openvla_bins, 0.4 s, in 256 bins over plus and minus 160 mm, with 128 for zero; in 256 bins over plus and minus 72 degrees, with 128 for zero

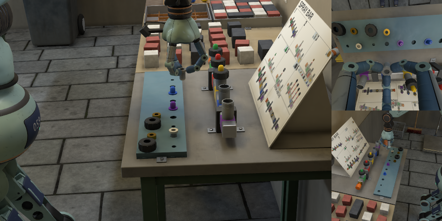R 43 -96 1425, 5 91 42, 55 -37 75, 18, tips 0 -17 132, 15 9 131, -15 8 131. Base. Camera 647, -4 -91 -41

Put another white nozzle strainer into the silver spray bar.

188 116 116 128 138 132 7 128 128 128 128 128 128 128 128 128 128 128 128
